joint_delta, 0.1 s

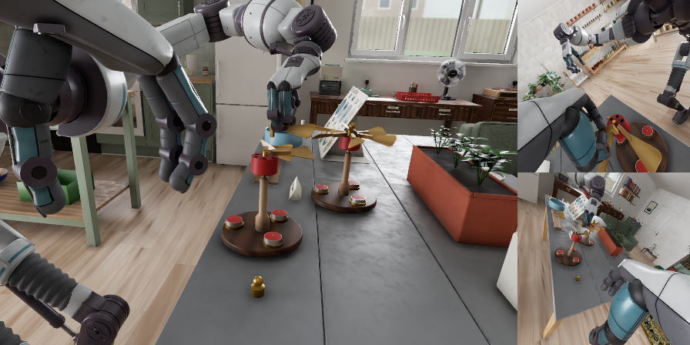R joints 141 90 -72 130 113 -77 -1, 498 -341 303, 0 0 -100, 71 71 0, 80, tips 21 8 153, 34 108 155, 9 108 155. L joints -15 128 57 110 150 -62 -70, 613 132 246, 1 -9 -100, 29 95 -9, 0, tips 24 -45 133, 27 -70 135, 9 -56 79. Torso joints 286. Base. Camera 645 -587 406, -11 93 -34, 99 13 3

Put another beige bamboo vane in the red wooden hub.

R500500500500500501501501t500500500i500500500m500500500 L427532571494470520517501t501491496i502510495m500501501 B500500500
